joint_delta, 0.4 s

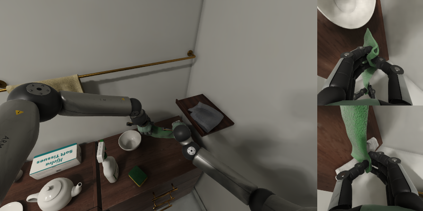R joints 15 26 -41 107 27 -77 30, 610 -200 166, 65 -17 -74, 73 -15 67, 4, tips 0 -12 143, 23 5 145, 0 10 147, -23 5 145. L joints 94 7 -124 81 -42 -11 -28, 642 -19 166, 39 -17 -90, 89 -19 42, 4, tips 0 12 143, 23 -3 145, 0 -9 148, -23 -2 145. Torso joints 876. Base. Head -8 42. Camera 139 -14 810, 73 -10 -67, -14 -99 0

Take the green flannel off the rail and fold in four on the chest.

R494502509496496502498496t500505498i500500499m500493497r500499499 L493484503482489505507497t500495498i500500499m500508497r500501499
